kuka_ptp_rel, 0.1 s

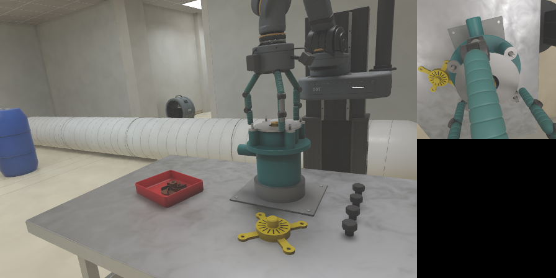R joints -5 17 21 119 -12 46 35, 520 -51 955, -1 0 -100, -86 -50 1, 128. Torso joints 777. Camera 1204 192 1104, -81 -54 -23, -54 84 -9

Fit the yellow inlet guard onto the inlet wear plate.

PTP_REL {A1 0.17, A2 -0.33, A3 -0.98, A4 -0.98, A5 -0.67, A6 2.33, A7 -0.50}
